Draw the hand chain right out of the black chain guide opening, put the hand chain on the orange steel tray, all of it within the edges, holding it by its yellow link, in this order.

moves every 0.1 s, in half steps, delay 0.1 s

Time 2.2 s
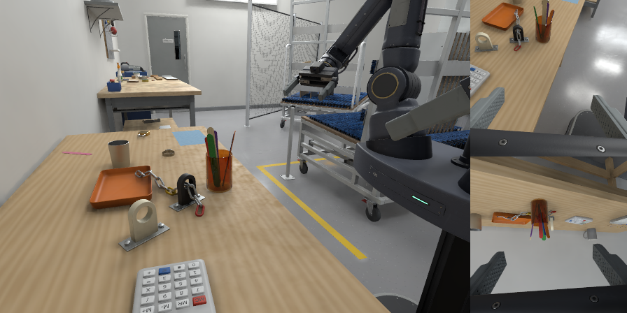C520 R547525455440547436574503433110e615435459 L551518327455561565582498558110e636439318

hold
B503497500
B510490500
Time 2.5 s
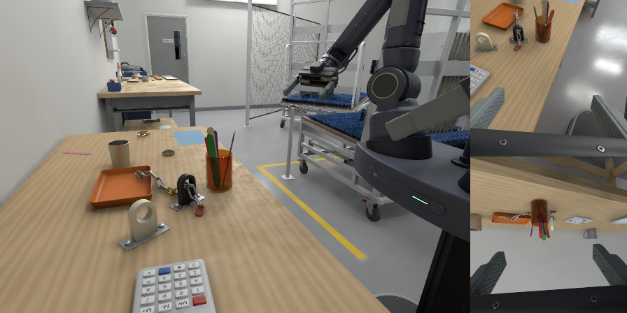C520 R547525455440547436574503433110e615435460 L551518327455561565582498558110e636439318

R498500501 L498500501 B519479500
B529469500
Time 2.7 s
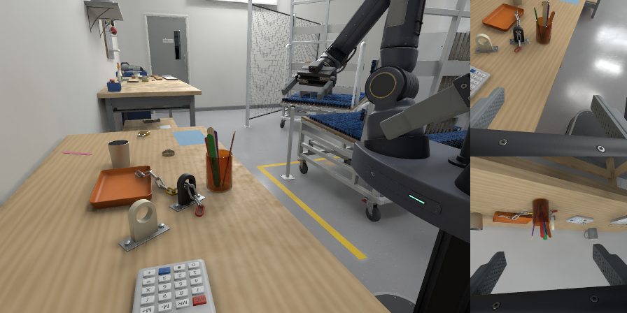C520 R544525457440547436574503433110e611435463 L547518330455561565582499558110e631439321

B536461500
B541456499
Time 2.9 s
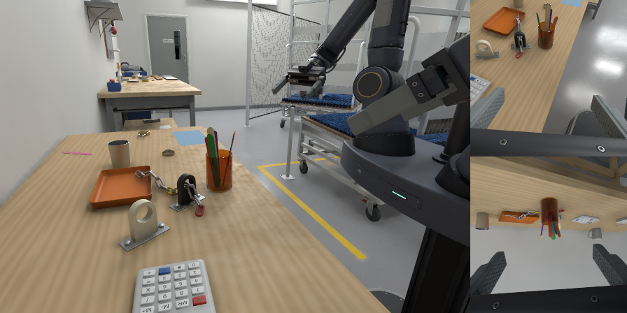C520 R537525462440547436574503433110e607435465 L541518335455561565582498558110e628439324

B544453499
R501500502 B544453499
